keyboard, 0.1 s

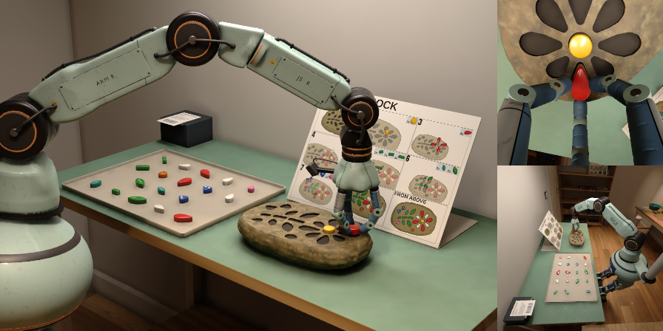R 214 673 1448, 0 100 0, 76 0 65, 23, tips 0 -19 147, 17 10 147, -17 10 146. Base. Camera 753, 0 35 94, 100 0 0

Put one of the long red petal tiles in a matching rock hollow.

> f2 x15
